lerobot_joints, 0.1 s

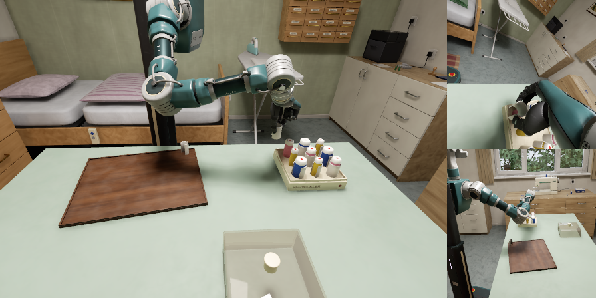R joints 22 51 -9 92 85 -88 -58, 494 -301 150, -1 0 -100, 34 94 -1, 28, tips 15 25 124, 24 69 126, 6 68 125, -10 42 56, -22 42 51. Torso joints 763. Base. Camera 473 -997 487, -19 82 -54, 97 24 3
{"j1.pos": 22.5, "j2.pos": 50.6, "j3.pos": -9.3, "j4.pos": 91.9, "j5.pos": 84.9, "j6.pos": -87.9, "j7.pos": -58.0, "grip.pos": 29, "thumb_x.pos": 14.9, "thumb_y.pos": 25.4, "thumb_z.pos": 124.3, "index_x.pos": 23.9, "index_y.pos": 68.8, "index_z.pos": 125.7, "middle_x.pos": 6.4, "middle_y.pos": 67.6, "middle_z.pos": 124.8, "ring_x.pos": -10.5, "ring_y.pos": 42.4, "ring_z.pos": 56.2, "little_x.pos": -21.8, "little_y.pos": 41.6, "little_z.pos": 51.2, "t1.pos": 763.1, "forward.pos": 0.0, "left.pos": 0.0, "turn_left.pos": 0.0}

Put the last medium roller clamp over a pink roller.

{"j1.pos": 31.0, "j2.pos": 46.3, "j3.pos": -14.3, "j4.pos": 83.9, "j5.pos": 82.8, "j6.pos": -89.8, "j7.pos": -62.0, "grip.pos": 13, "thumb_x.pos": 15.9, "thumb_y.pos": 35.6, "thumb_z.pos": 121.7, "index_x.pos": 23.6, "index_y.pos": 63.5, "index_z.pos": 124.0, "middle_x.pos": 6.3, "middle_y.pos": 63.5, "middle_z.pos": 123.6, "ring_x.pos": -10.6, "ring_y.pos": 42.2, "ring_z.pos": 56.0, "little_x.pos": -21.0, "little_y.pos": 40.7, "little_z.pos": 51.9, "t1.pos": 763.1, "forward.pos": 0.1, "left.pos": 0.0, "turn_left.pos": 0.0}
